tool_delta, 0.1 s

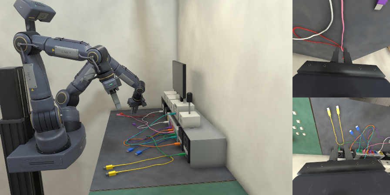R -126 248 978, 30 95 9, -28 0 96, 20. L -106 468 1659, -25 87 43, -87 0 -50, 14. Base. Camera 521, -1 22 98, 100 4 0

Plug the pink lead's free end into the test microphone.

R500500500 L502500505 B500500500
